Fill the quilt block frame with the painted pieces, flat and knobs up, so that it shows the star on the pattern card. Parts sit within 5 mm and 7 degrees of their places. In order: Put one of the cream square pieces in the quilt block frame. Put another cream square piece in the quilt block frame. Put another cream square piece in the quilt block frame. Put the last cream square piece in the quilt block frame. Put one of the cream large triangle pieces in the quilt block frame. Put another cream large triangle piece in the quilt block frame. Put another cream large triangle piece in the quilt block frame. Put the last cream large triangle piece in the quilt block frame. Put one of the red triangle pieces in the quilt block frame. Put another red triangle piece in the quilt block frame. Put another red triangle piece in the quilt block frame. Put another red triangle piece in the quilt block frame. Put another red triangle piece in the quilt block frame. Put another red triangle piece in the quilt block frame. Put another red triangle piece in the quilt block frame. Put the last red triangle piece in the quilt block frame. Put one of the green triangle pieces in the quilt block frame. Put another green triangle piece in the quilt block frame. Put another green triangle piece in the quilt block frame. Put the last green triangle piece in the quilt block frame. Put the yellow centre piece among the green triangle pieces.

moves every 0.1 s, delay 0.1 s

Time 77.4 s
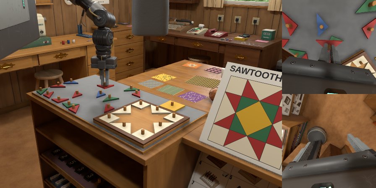C522 R502505305500600500503500400110e442423285 L462606546500600500599500484010e418498570

L545500462e552515487
L547500462e553513484
L546500462
L547500462
L546500462
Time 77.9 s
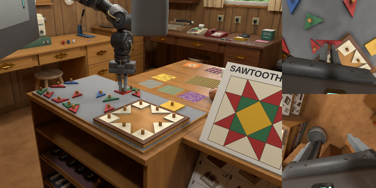C522 R502505305500600500503500400110e442423285 L484606528499600500599501484010e442505563

L547500462
L547499462
L546500462
L546500462500500499500
L545502463
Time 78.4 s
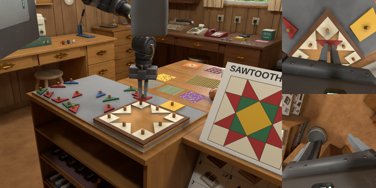C522 R502505305500600500503500400110e442423285 L506607510499600500599501484010e465511549

L543504465e538504461
L534509472
L523511482
L511509491
hold
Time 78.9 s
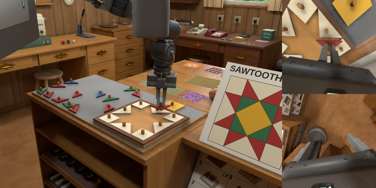C522 R503505304500600500503500400110e442423285 L522610496500600500599500484010e481514533

hold
hold
hold
L500508500
L500516500
